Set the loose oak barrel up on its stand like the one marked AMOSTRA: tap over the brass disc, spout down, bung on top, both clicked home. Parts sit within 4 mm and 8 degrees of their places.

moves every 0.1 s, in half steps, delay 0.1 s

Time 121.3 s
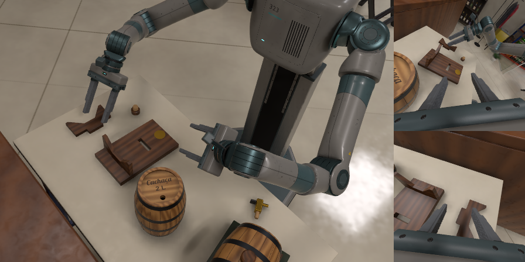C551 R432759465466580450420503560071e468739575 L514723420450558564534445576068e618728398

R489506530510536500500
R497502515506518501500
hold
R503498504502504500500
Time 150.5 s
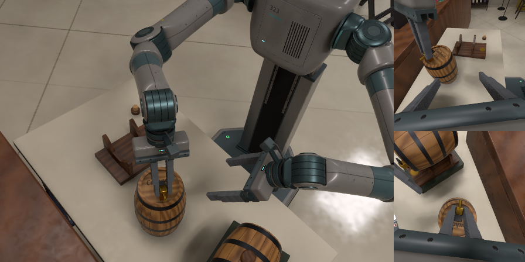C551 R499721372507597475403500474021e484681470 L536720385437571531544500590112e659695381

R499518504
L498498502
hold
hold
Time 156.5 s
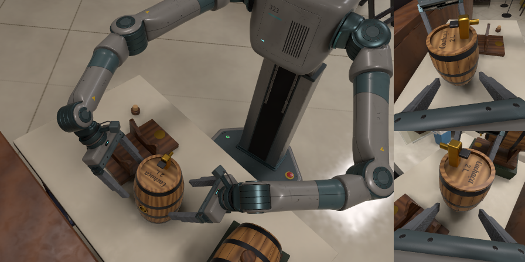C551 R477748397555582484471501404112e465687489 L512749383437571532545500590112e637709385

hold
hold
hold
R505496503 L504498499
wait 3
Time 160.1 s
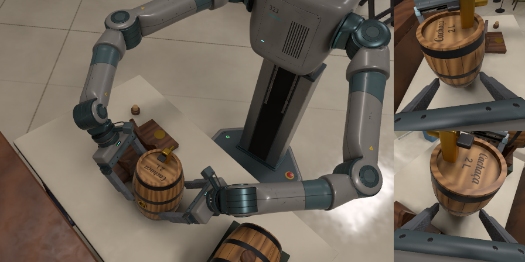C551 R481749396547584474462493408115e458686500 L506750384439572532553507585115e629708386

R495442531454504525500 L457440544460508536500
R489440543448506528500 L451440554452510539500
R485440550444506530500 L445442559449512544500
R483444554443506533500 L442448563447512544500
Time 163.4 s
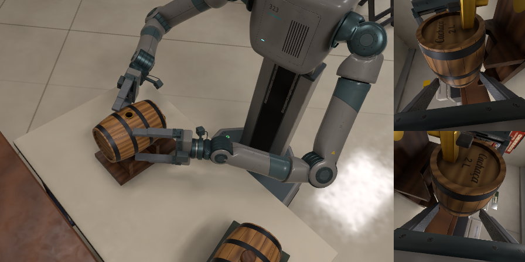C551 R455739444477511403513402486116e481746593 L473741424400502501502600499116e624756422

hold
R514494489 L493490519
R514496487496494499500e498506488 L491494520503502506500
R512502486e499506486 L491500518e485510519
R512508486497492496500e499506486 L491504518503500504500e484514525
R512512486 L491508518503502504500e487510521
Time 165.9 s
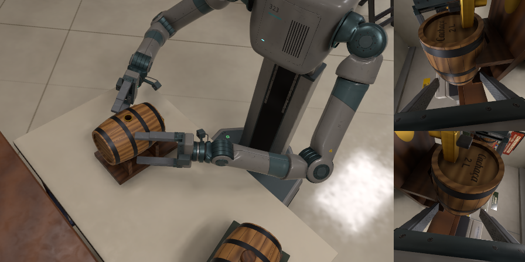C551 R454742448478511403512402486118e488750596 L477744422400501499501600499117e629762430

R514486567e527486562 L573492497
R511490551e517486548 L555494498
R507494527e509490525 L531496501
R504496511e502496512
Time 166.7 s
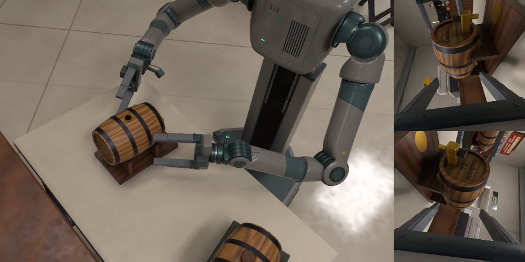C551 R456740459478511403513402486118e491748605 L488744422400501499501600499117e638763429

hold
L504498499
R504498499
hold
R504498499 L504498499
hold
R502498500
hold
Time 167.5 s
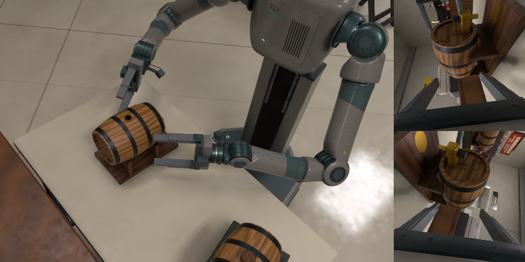C551 R456740459478511403513402486118e492748605 L489744422400501499501600499117e639763429

R502498502500500500492 L504496501498502500485
R499502504501500494500 L511494502498504498500
R496508509503504483465 L521486506493510493460
R485518519505508462500 L543474515483522485500
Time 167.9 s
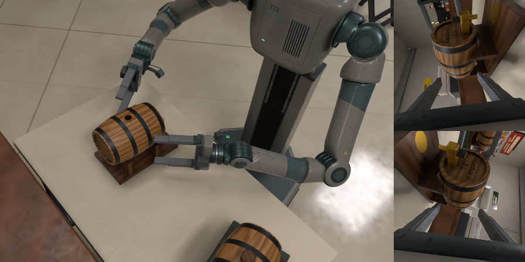C551 R456741459478513403509402485080e491747605 L490743422400502501502600498072e640762426

R481528530508514444469 L568464528474536478484e557382354
R478538538511516427500 L591454545465548476500e570346335
R482542546514518418497 L609450562464558478500e570332347
R489542551515518416500 L617446576463564484500e566328370
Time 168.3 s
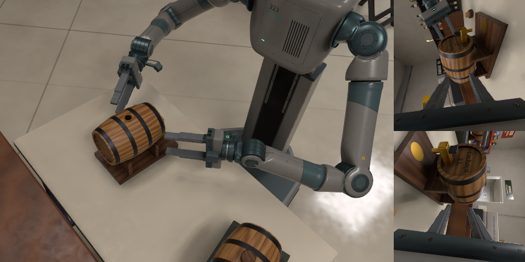C551 R452747464478526406472406481046e493748607 L502737428404516522511597479056e650742404

R498540555515520414500 L621446584464566490500
R511536559517520412500 L616446583467562496500
R524534565516518408500 L609450578471556499500
R537526571518516405500 L584460562480544500500
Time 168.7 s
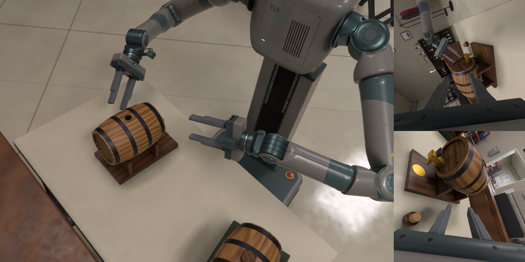C551 R453753474486544411428434479046e493746610 L520729440416527548505590458056e659721390

R548520577518516405500 L559474544486532501500
R554512576519514411500 L531484523
R558506573518512420500 L514492512
R547502557515508438500
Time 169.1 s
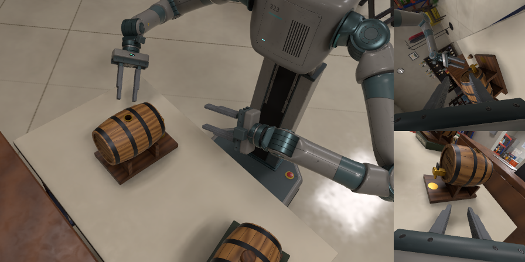C551 R461756486504555417403481482046e493740617 L527725446423530557498588452056e661718389

R533498539511504457500
R520498519
R510498508502500489500
hold
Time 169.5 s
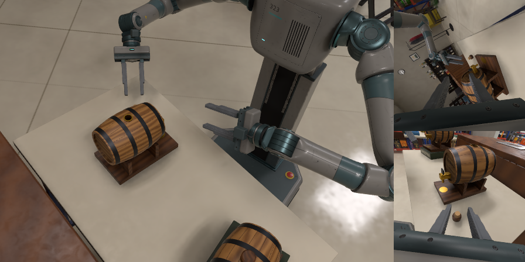C551 R465756491513557419401500484046e493737620 L527725446424530557498588452056e661718389

hold
hold
R504504497
R503514493500500502500
R505532485
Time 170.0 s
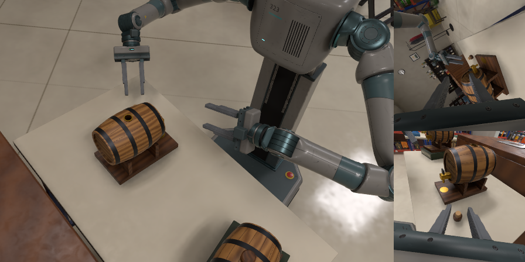C551 R465757491514557419401501484046e493737619 L527725446424530557498588452056e661718389

R507548481
R506554479
R504548479
R503534485500500502500
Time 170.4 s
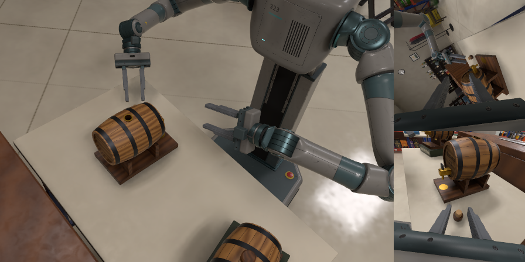C551 R466764488513557419401500484046e495741616 L527725446424530557498588452056e661718389

R504520491500500502460
R504508497500500502460
R502502500500500500465
hold
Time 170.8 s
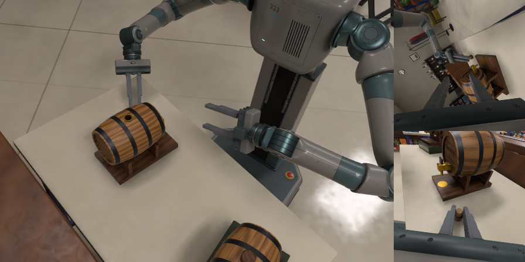C551 R466768486513557419401499484020e495743615 L527725446424530557498588452056e661718389

hold
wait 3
R502498500
R502492500
R504482499
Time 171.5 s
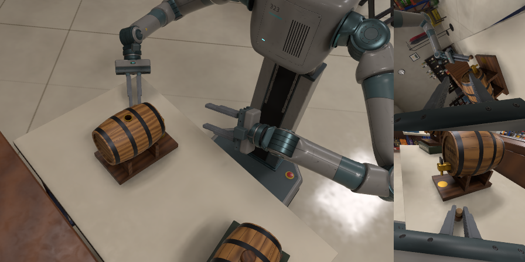C551 R466768486513558419401500484020e495743615 L527725446424530557498588452056e661718389

R511456494503502493500
R524430488507504482500
R546408471516508463500
R570398457522512443500 L502500502
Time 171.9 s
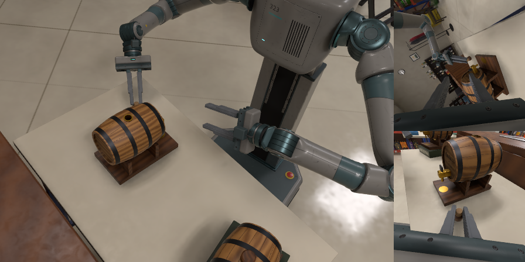C551 R469759484516559421401509486020e489739614 L527725446424530557498588452056e661718389

R587394444529514426500 L497500505
R599394438534516417500 L490502510
R602398437537518410500e414484383 L472502523
R599406438536518408500 L454506537
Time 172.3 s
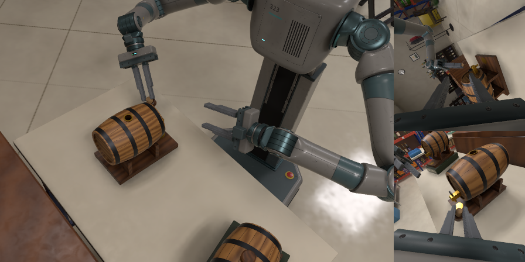C551 R483742474536561429414551501020e473734599 L526726447424530557498588452056e659718389

R586426438536520408500 L441508545
R571446441536518408500 L437508548
R555464445535518414500 L450506539e437508501
R544476451531516423500 L468502528
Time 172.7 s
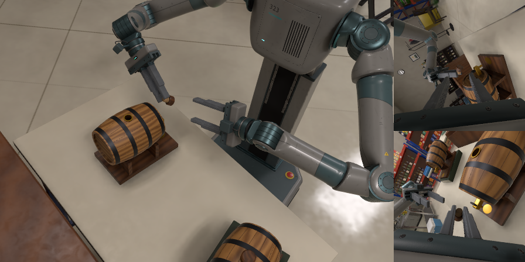C551 R496732464558550436452585523020e467736582 L515727454424530558498588452056e647721390

R532484464522512443500
R522490476513508461500
R512494488507504481500 L502498502
hold
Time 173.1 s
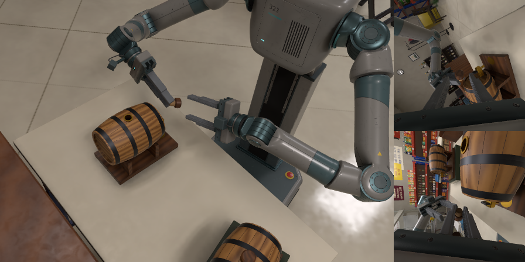C551 R500730459567540438478591534020e469740576 L514728456424530557498588452056e644721389

hold
hold
L499500504
L492502510500502502500
L479508520
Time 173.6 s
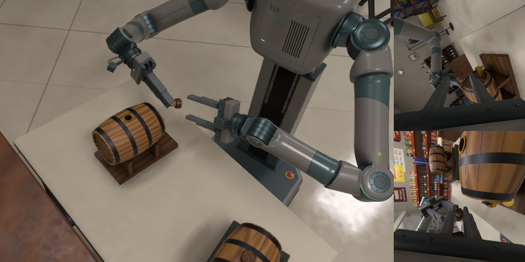C551 R499730459567540438479591535020e469740576 L513728456424530557498588452056e644721390

L466514528
L461516531
L463514531
L475510521498500500500
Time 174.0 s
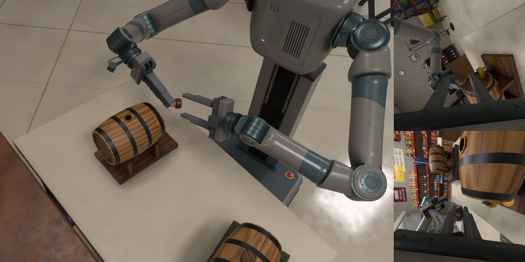C551 R499730459567540437478591535020e469740576 L508730460424529558497588452056e637724392

L486506515498500500460
L497502507498500500460
L501498504500500500460
L502498502500500500490
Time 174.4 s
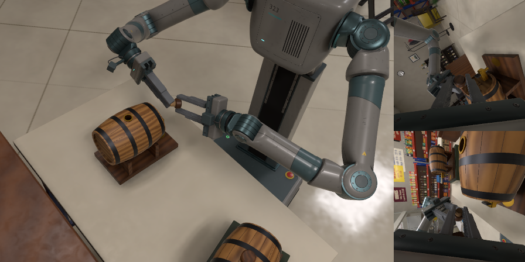C551 R499730459567540438478591535020e469740576 L505731463424529558497587452033e634725392

L502498502500500500490
L502498502500500500490
R504498501500500500526
hold
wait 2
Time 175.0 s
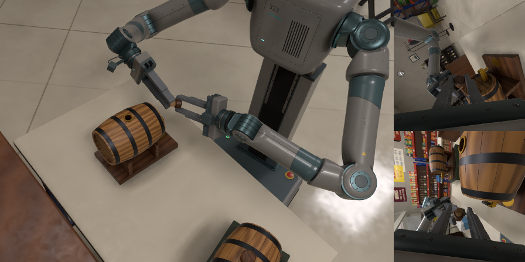C551 R500730459567540438479591535046e469740576 L505731463424530558497587452032e634725392

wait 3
R497494505
R488490512
R467480530
R448476550e490474536
R428476564e490468548 L502496498504498497500
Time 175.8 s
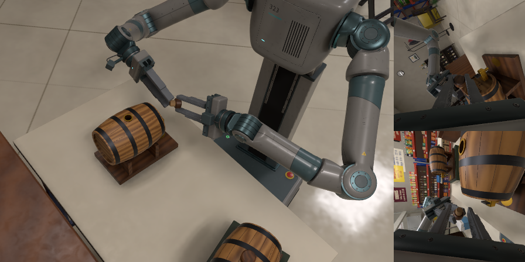C551 R496729461567540437479591535046e467738580 L505731463424529558497587452032e634725392

R421482567e492470548 L500492490508496490500
R435486554500500500500e494474536 L499484472520488478500
R454492537 L496474454532480464500
R479496520 L495466436544472451500
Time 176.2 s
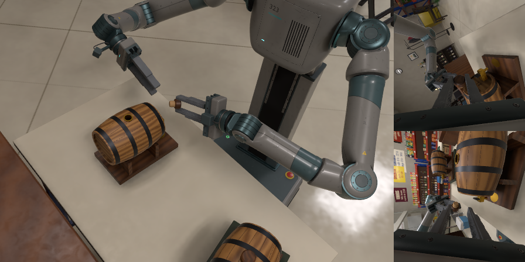C551 R484726472567539437479591535046e467733587 L504730460424531557505590458032e634722391

L493460426551466442500
R501498504 L490458423556464437500
L486454423555462435500
L474456432557462435500
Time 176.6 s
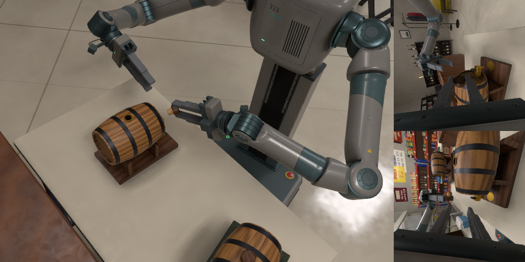C551 R482726473567540437479591535046e467733588 L503724448426540554541591489032e632713387

L458454445557462435500e438424483
L432454463557462435500
L411454479557462435500
L395454494555462435500
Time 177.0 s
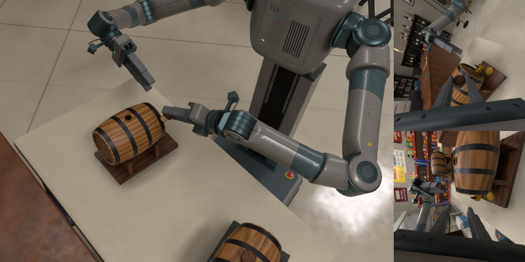C551 R482726473567540437479591535046e466733588 L496718440431548553567571523032e624704385

L388456500555462435500
L391458503554462439500
L401466502549466444500
L423484502539472456500
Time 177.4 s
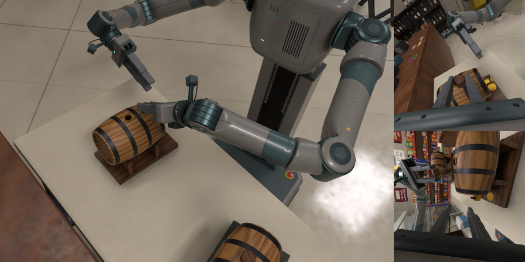C551 R482726473567540437479591535046e466733588 L476711439440556557578524558032e597690392

L447504501527480469500
L472514501
L490514500
L500508500
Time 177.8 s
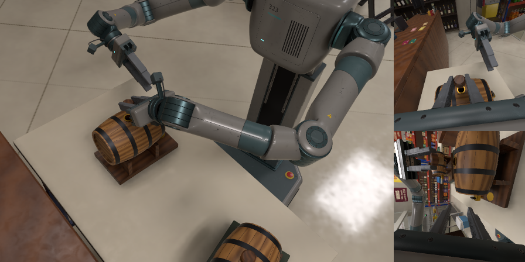C551 R482726473567540437479591535046e466733588 L467711439444557560573501568032e589688396

hold
hold
L502500502500500500500
hold
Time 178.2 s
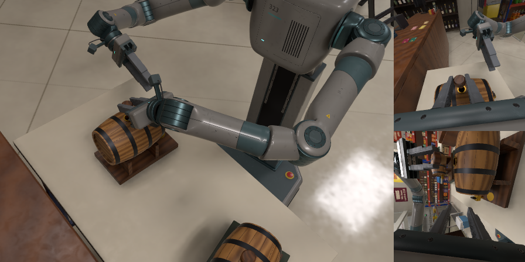C551 R482726473567540437479591535046e466733588 L466712439444557560573501568032e589688396

hold
L504502501
L504508501502500502500
L504520501
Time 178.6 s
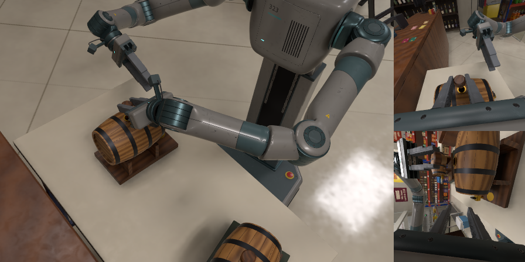C551 R482726473567540437479591535046e466733588 L466713439444557560573501568032e589689396

L502530502
L502534502502500502500
L502530502
L504522501
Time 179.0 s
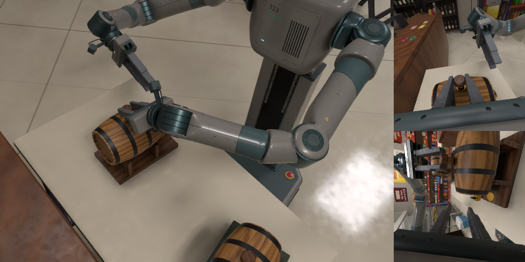C551 R482726473567540437479591535046e466733588 L466718440444556561573500568032e589693397

L504512501
hold
L504502501
hold
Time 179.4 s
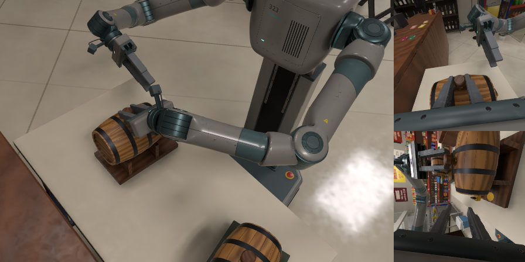C551 R482726473567540437479591535046e466733588 L466720439443556561573500568032e589694397

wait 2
L502502502
L502506502
L502512502
R502498500 L502518502
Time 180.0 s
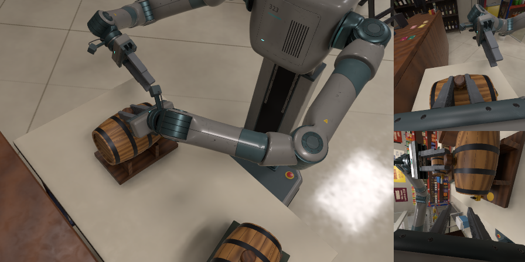C551 R482726473567540437479591535046e466733588 L466720439443556561573500568032e589695397

L502522502
L504522501
L502522502
L502520502
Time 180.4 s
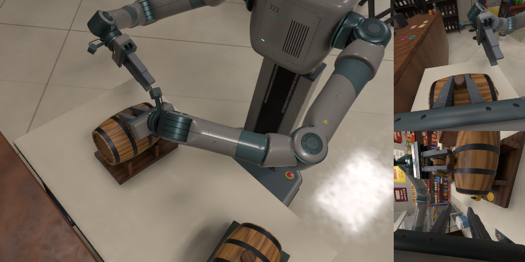C551 R482726473567540437479591535046e466733588 L466722439443555561573501568032e590697397

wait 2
L502512502
L502510502
L502506502
L504500501
L504498501
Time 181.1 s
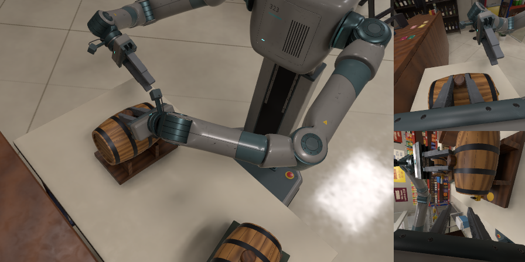C551 R482726473567540437479591535046e466733588 L466723439443555561573500568032e590697397

L504496501
hold
hold
hold
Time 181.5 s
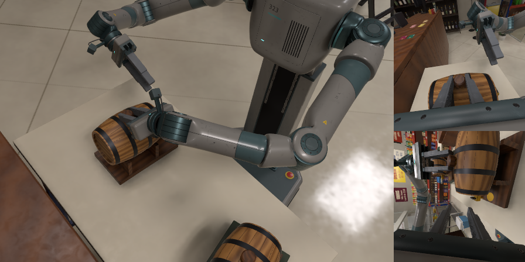C551 R482726473567540437479591535046e466733588 L466723439443556561573500568032e590696397

hold
L505494503
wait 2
L504494501500500500524
hold
